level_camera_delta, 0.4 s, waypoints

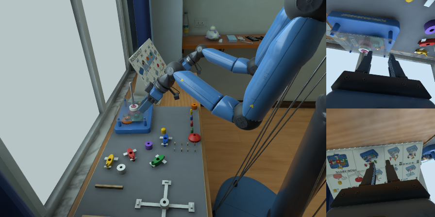R 39 534 1173, -75 66 2, -3 0 -100, 30. L -110 500 778, -64 76 6, -9 0 -100, 47. Base. Camera 1502, -2 55 83, 100 4 0

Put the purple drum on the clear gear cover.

R500500500 L526558363499500496499 B500500500
